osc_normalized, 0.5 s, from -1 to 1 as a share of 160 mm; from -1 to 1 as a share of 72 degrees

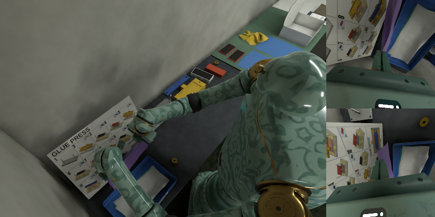R 510 -14 190, 21 -9 -97, -91 36 -23, 2. L 578 158 188, 19 -8 -98, -91 36 -21, 3. Base. Camera 315 383 992, 13 -59 -80, -98 -21 0

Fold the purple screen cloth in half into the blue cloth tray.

[0.174, 0.147, -0.109, -0.014, -0.034, -0.068, 0.97, 0.272, 0.108, -0.110, -0.014, -0.035, -0.068, 0.94, 0.000, 0.000, 0.000]
